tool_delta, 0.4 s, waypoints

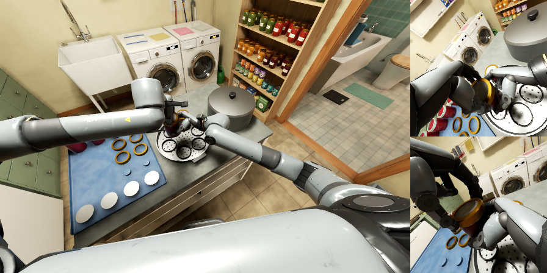R -150 477 399, -86 43 -29, -32 0 95, 59, tips 17 12 124, 27 86 125, 6 88 124, -14 43 56. L -146 411 401, -3 100 1, 12 2 -99, 64, tips 18 -7 124, 27 -87 125, 6 -89 125, -14 -43 56. Camera 644, 0 81 59, 100 0 0

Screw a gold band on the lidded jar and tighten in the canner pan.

R500500500500500500485t503530494i499488500m500486498r500500500 L498501499502500583485t502469496i499517499m499518497r500500500
